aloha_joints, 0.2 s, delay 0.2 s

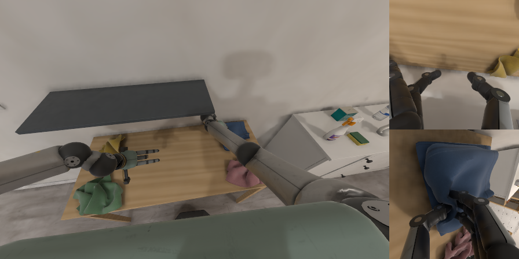R joints 44 4 -48 38 20 -90 99, 652 -279 60, 2 -62 -78, 3 -78 62, 4, tips 0 -12 142, 23 -1 145, 0 10 149, -23 -1 146. L joints 62 71 -89 135 -49 -46 43, 446 245 203, 51 -10 -85, 5 99 -9, 50, tips 0 35 145, 23 -102 130, 0 -33 147, -23 -102 129. Torso joints 863. Base. Head -6 52. Camera 129 -6 803, 61 -7 -79, -10 -99 0
[1.084, 1.238, -1.554, 2.362, -0.855, -0.803, 0.755, 0.40, 0.000, 0.035, 0.145, 0.023, -0.102, 0.130, 0.000, -0.033, 0.147, -0.023, -0.102, 0.129, 0.760, 0.075, -0.833, 0.671, 0.349, -1.564, 1.721, 0.03, 0.000, -0.012, 0.142, 0.023, -0.001, 0.145, 0.000, 0.010, 0.149, -0.023, -0.001, 0.146, 0.863, 0.000, 0.000, 0.000, -0.105, 0.908]

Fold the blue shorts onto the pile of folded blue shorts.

[1.085, 1.239, -1.554, 2.362, -0.857, -0.802, 0.756, 0.40, 0.000, 0.035, 0.145, 0.023, -0.103, 0.129, 0.000, -0.033, 0.147, -0.023, -0.103, 0.129, 0.758, 0.070, -0.834, 0.680, 0.352, -1.575, 1.720, 0.00, 0.000, 0.007, 0.132, 0.023, -0.009, 0.140, 0.000, -0.012, 0.139, -0.023, -0.013, 0.139, 0.863, 0.000, 0.000, 0.000, -0.103, 0.906]
